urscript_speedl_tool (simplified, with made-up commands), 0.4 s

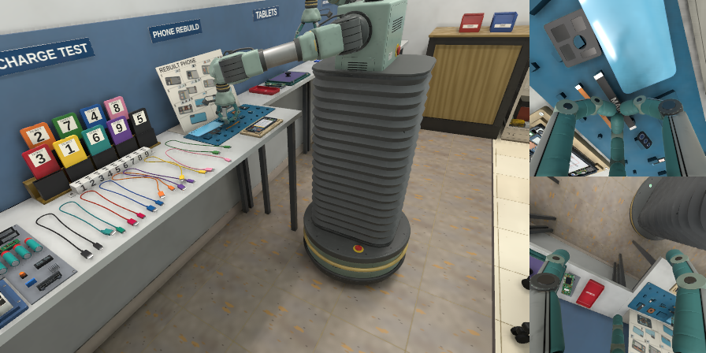R 216 229 1583, 0 100 0, -54 0 -84, 142, tips 0 -82 147, 71 41 147, -71 41 147. L -209 493 1252, 0 100 0, -84 0 55, 7, tips 0 12 132, 9 -6 132, -9 -6 132. Base. Camera 1310, -4 54 84, 100 8 0

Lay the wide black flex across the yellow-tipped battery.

right: speedl(in_tool([0.000, 0.000, 0.000, 0.00, 0.00, 0.00]), a=5)
right: rq_move(0)
right: set_thumb([0.000, 0.000, 0.000])
right: set_index([0.000, 0.000, 0.000])
right: set_middle([0.000, 0.000, 0.000])
left: speedl(in_tool([-0.001, 0.001, -0.024, 0.00, 0.00, 0.00]), a=5)
left: rq_move(255)
left: set_thumb([0.000, 0.000, 0.000])
left: set_index([0.000, 0.000, 0.000])
left: set_middle([0.000, 0.000, 0.000])
set_base([0.000, 0.000, 0.000])
